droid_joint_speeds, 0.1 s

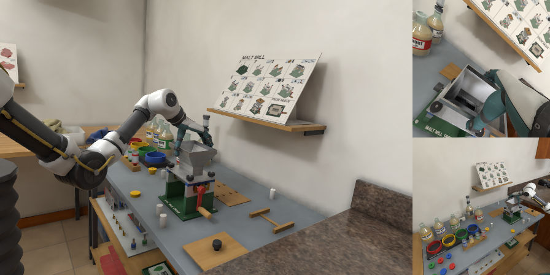R joints 40 3 85 -17 -82 23, 627 -307 219, 15 -6 -99, 87 -46 16, 96, tips 17 -14 121, 22 114 119, 5 111 123, -12 112 119, -28 105 102. Torso joints 418. Base. Camera -179 -727 471, 89 40 -22, 43 -90 8

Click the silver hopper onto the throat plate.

[-0.03, 0.00, -0.03, 0.00, 0.05, 0.02, 0.01, -0.001, 0.015, 0.000, 0.000, 0.000, 0.000, 0.000, 0.000, 0.000, 0.000, 0.000, 0.000, 0.000, 0.000, 0.000, 0.000, 0.000, 0.000, 0.00]
